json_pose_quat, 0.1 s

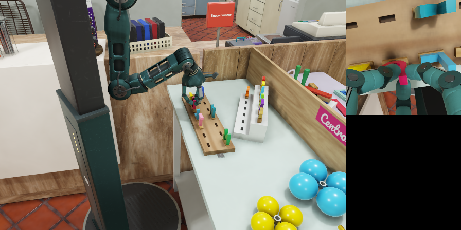R 335 -82 80, 8 -4 -100, -91 -42 -6, 8, tips 0 -13 152, 10 6 152, -11 6 152. Base. Camera -312 -825 677, 48 67 -56, 81 -58 -1
{"arm": {"position": [0.335, -0.082, 0.080], "rotation": [0.005, -0.841, 0.540, -0.046], "gripper": 0.008, "thumb": [0.000, -0.013, 0.152], "index": [0.010, 0.006, 0.152], "middle": [-0.011, 0.006, 0.152]}, "base": [0.000, 0.000, 0.000]}

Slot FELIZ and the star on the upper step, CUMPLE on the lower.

{"arm": {"position": [0.343, -0.085, 0.098], "rotation": [0.005, -0.836, 0.547, -0.046], "gripper": 0.000, "thumb": [0.000, -0.004, 0.148], "index": [-0.001, -0.001, 0.146], "middle": [0.000, 0.001, 0.146]}}
